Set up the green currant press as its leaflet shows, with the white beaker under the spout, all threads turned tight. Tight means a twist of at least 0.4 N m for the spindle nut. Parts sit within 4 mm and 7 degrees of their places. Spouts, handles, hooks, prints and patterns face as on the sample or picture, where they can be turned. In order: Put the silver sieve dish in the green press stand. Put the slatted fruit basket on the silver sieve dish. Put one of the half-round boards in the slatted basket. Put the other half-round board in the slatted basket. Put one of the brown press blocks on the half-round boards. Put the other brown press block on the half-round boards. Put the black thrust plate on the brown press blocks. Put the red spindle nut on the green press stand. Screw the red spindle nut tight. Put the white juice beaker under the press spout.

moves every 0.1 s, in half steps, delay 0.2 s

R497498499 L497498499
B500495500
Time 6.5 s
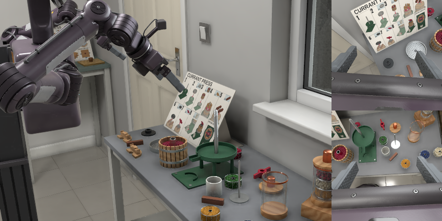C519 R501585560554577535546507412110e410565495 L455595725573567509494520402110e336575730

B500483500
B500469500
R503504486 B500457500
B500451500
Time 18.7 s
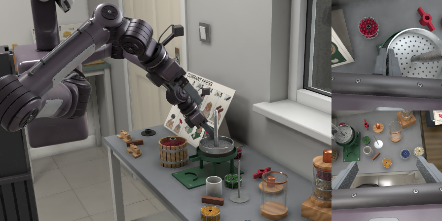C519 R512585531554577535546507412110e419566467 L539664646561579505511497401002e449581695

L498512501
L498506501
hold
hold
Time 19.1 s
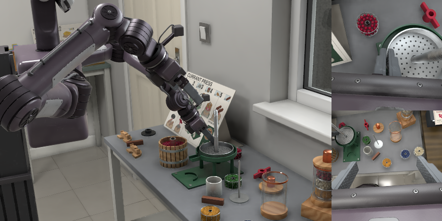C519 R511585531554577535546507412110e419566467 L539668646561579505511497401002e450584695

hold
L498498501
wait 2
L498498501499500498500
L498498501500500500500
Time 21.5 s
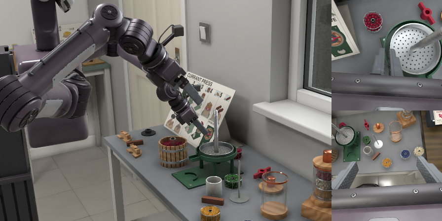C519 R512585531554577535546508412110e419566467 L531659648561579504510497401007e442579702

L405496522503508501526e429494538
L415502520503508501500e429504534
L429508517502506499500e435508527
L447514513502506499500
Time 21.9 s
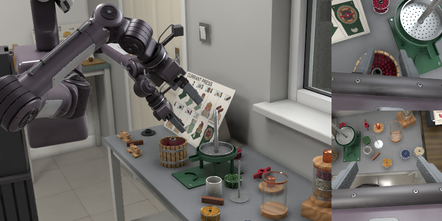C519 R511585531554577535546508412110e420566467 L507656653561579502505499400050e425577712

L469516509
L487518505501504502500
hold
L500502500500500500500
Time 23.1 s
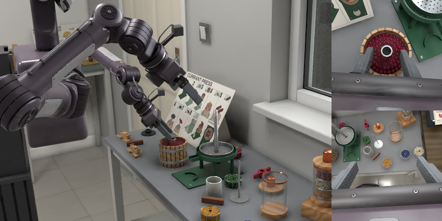C519 R511585531554577535546507412110e420566467 L498665656562579500500500400050e416582716

hold
hold
hold
L498500501500500500462
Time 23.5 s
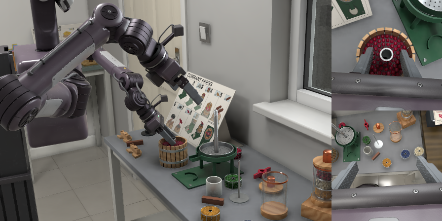C519 R511585531554577535546507412110e420566467 L500670656562579500500500400050e418585715

hold
hold
L498498501
hold
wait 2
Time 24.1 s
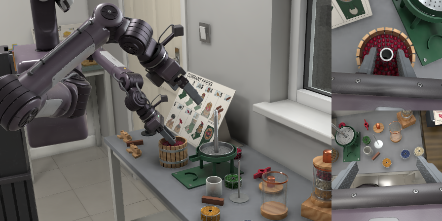C519 R511585531554577535546507412110e420566467 L500670656562579500500500400037e418585715

hold
L498490501
L500476500
L506450498
L508424492
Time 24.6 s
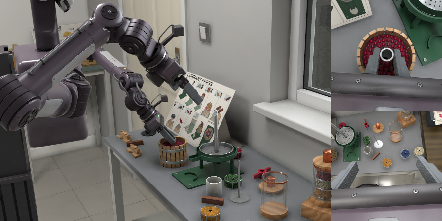C519 R512585531554577535546507412110e420566467 L500670656561579500500500400024e418584716

L512404488499502498500e508454494
L518394486e515448489
L524394484e520448485
L526396480501502497500
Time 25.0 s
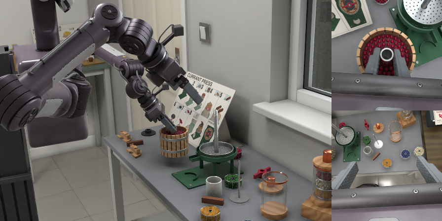C519 R511585531554577535546507412110e419566467 L502658655561579499499500400024e419578715

L531394481
L532396478499502498500
L535400475499504498500
L539404473e528454469
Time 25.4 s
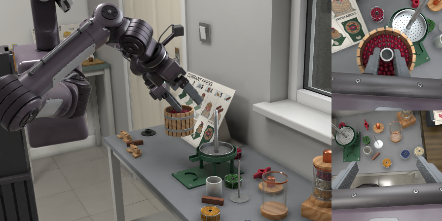C519 R512585531554577535546507412110e420566466 L508633651561579499498500400024e423567711

L546410470e534454462
L555416464500502496500e540458455
L563432459e548466450
L568456455499502498500e555476445
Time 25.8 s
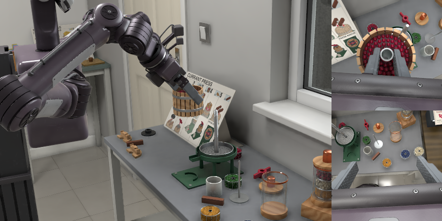C519 R511585531554577535546507412110e420566467 L516615646561579497496500400024e430557704

L564482456e552488448
L555502464499502498500e543500458
L538510476e533506469
L521510487e522508480
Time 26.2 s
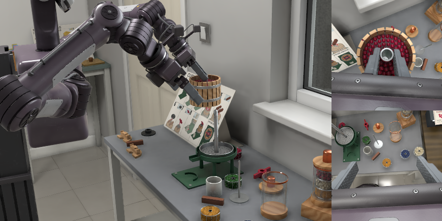C519 R512585531554577535546507412110e419566466 L531603636561579496494500400024e441551692

L508504494e512504488
L502500499e506502493
Le503500497
hold
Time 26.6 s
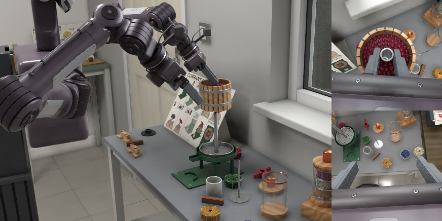C519 R512585531554577535546507412110e419566467 L540606631561579496494500400024e446552687

hold
L493502503
L493510503
L493516503
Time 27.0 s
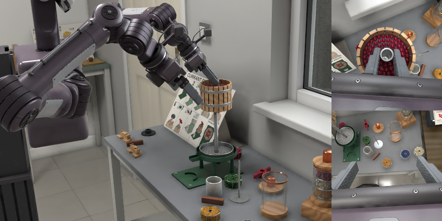C519 R512585531554577535546507412110e419566467 L540606631561579496494500400024e447552687

L494516500
L496522500
L496534502502502499500
L496548502
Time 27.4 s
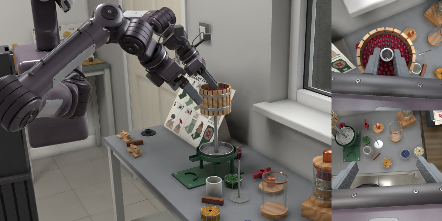C519 R512585531554577535546507412110e419566466 L540610631561579496494500400024e447554688

L496558502499500498500
L494568502
L496570502
L496566500
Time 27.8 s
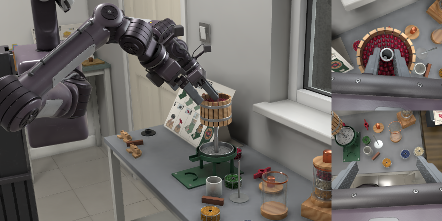C519 R512585531554577535546507412110e419566466 L540622631562579496493500400024e449559690

L496560500e512526497
L494554500e511522495
L494546502e506522500
L494536502e507518497
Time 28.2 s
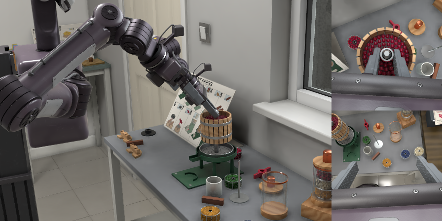C519 R512585531554577535546507412110e419566466 L540638631562579496493500400024e451566690

L496526502
L496518500
L496510500
L496502502
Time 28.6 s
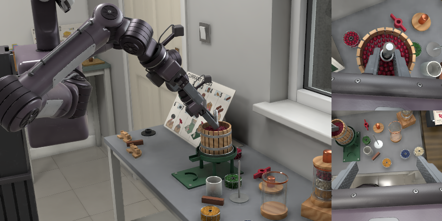C519 R512585531554577535546507412110e419566467 L540647631562578496493500400024e452570690

hold
hold
L498500501500500500522
hold
hold
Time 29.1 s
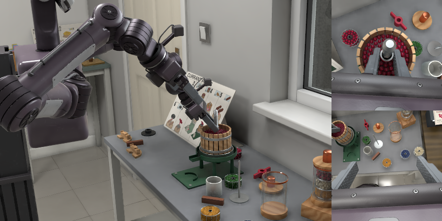C519 R511585531554577535546507412110e419566467 L540649631562579496493500400024e452571690

hold
hold
hold
L496498502
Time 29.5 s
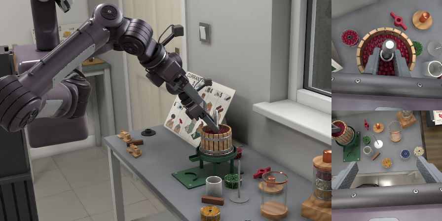C519 R511585531554577535546507412110e420566467 L540650631562579496493500400032e453571690

hold
L490492502
L479482502
L460468508
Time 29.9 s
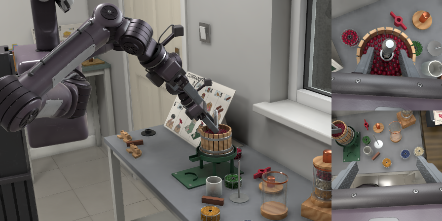C519 R512585531554577535546507412110e420566466 L539650631562579496493500400046e452571690

L437454515500498500500
L421448529500494500540
L413454545501492502540
L410466559499490503540
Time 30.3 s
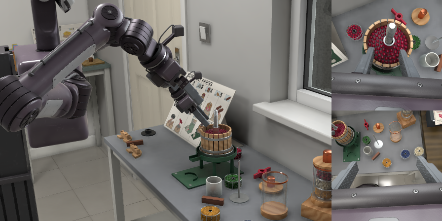C519 R512585531554577535546508412110e420566466 L529642633562578497494500400046e448568695

L412480569499486503540e424488551
L415490576500486504540
L419500581502486504533
L420508583501486502500
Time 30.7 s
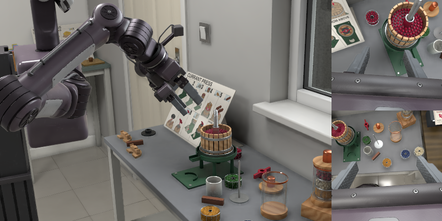C519 R511585531554577535546508412110e420566466 L512635644561579501502500400062e432564706

L420514585501486502500
L422518584499486503500
L424522583499486503500
L424526583501486502500
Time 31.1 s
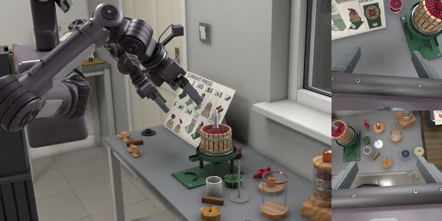C519 R511585531554577535546508412110e420566466 L493637665559580508513500401095e410569716

L425530581502486499500
L438526565500488500500
L463514537500492500500
L482508518501496502500
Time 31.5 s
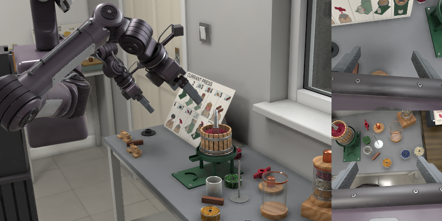C519 R511585531554577535546507412110e420566466 L476643683558580514524500403095e380582718

L486506519503496501500
L485504521503496501500e474520489
L486504512500498500500e478542490
L488504507499498498500e481548491
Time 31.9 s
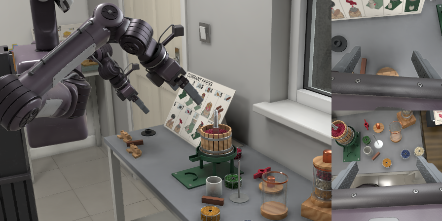C519 R512585531554577535546507412110e420566466 L472645687557581516527501404095e370586715

L486508508e479548485
L485508511498498501500e479536485
L486506512
L486506514500496500500
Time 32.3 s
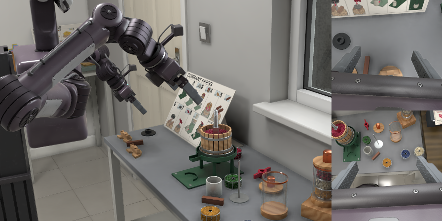C519 R511585531554577535546507412110e420566466 L469647690557580517528500404095e365595712

L474512526502494499500e458532472
L451528549502490499500e419542441
L431542568499488498500e398540410
L424548573499486498500e407538400
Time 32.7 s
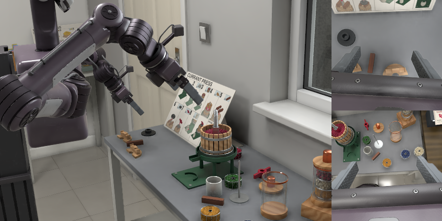C519 R512585531554577535546507412110e420566466 L465650695556580519532500405095e358602708

L429554569502486499500e426522410
L438560565502486499500e440484434
L449564556502486499500e459456465
L468560543501486497500e481452495
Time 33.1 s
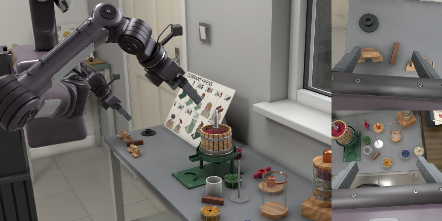C519 R511585531554577535546507412110e420566466 L449661711555580525542500409095e338609687

L484550530501488497500e497462514
L496536517502492499500e506478519
L503520507502496499500e507488517
L503506501
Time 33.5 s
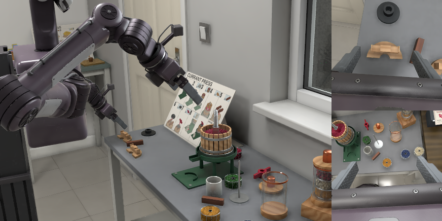C519 R511585531554577535546507412110e420566466 L443674720553579530550500413095e333600685

hold
L499498498
hold
L503506501
L508518503
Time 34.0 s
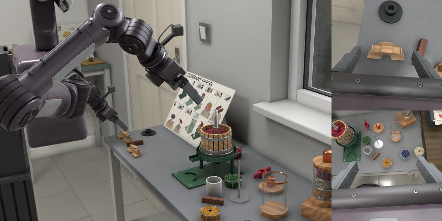C519 R511585531554577535546507412110e420566466 L443676720553579532551500414095e334599687

L513530505e523488534
L516536508499498498500e535474548
L514534507e535476544
L509524507e528484532
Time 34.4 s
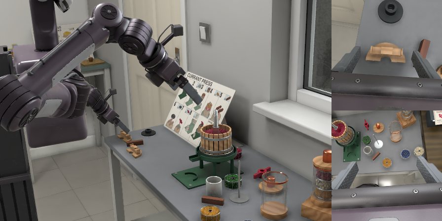C519 R511585531554577535546507412110e420566466 L445680721553579532551500414095e337598691

L505514502
L502504499
hold
hold
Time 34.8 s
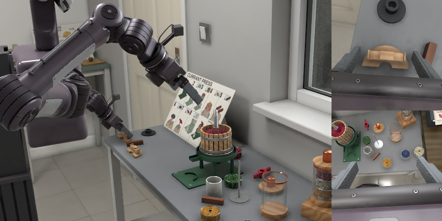C519 R511585532554577535546507412110e420566466 L448686723553579532552500414095e343594698

L497500499500500500462
hold
hold
hold
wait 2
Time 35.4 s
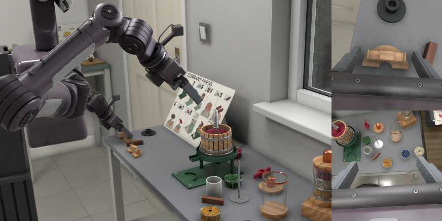C519 R511585531554577535546507412110e420566466 L448686723553579532552500414095e343594698

hold
hold
L499490498
L501476497e498486501
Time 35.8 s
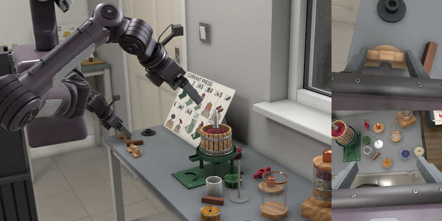C519 R511585531554577535546507412110e420566466 L448686723553579532552500414069e343594698

L508458494e503472507
L522436484e506470510
L539424473e512488514
L552422463500502500500
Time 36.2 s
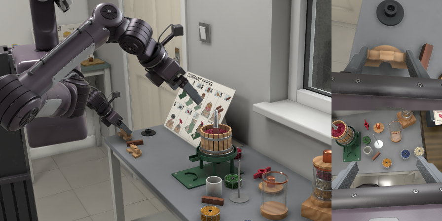C519 R511585532554577535546507412110e420566466 L449681722553579532552499414069e343591699

L562424457
L570430454500502500500
L573438452
L576444449500502500500
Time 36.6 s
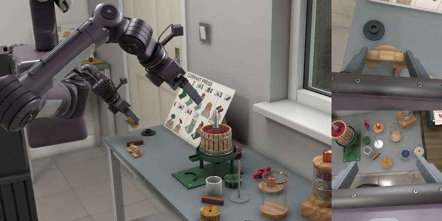C519 R511585531554577535546507412110e420566466 L460664715554579531551499414069e349589704

L577448446
L577450444
L578454444500502500500e638456525
L579458441e635446507
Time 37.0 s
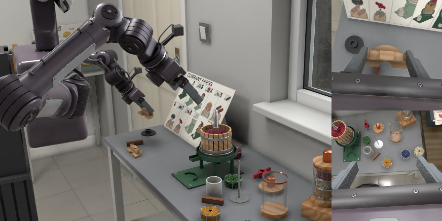C519 R511585532554577535546507412110e420566466 L477651704554579530549499413069e373585716

L579462441e629448492
L581466438500502500500
L582468438
L582472436500502500500
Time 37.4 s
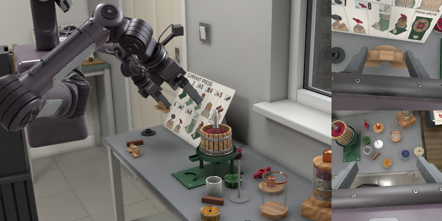C519 R511585531554577535546507412110e420566466 L495642691554579530549500413069e402575718

L581476434e602460449
L581478434499502498500e592454440
L578480433e584468437
L577486431500504500500e581486434
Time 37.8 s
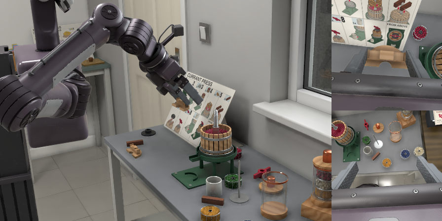C519 R511585531554577535546507412110e420566466 L512637679554579529548500412069e427566709

L577490429e577496429
L573494426499502498500e571500425
L565500423
L558504420499502498500
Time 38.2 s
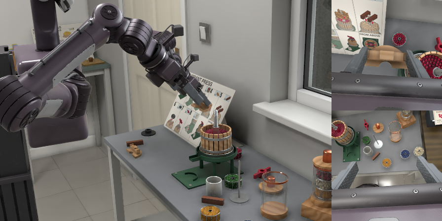C519 R511585531554577535546507412110e420566466 L532633662554579528546500411069e446562694

L545508425
L527510435
L511510448500502500500
L500508463
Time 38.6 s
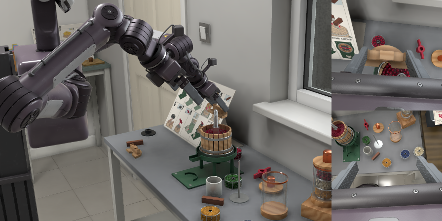C519 R512585531554577535546507412110e420566466 L545634646555579528545500411069e458563677

L494504481
L495500493
hold
hold
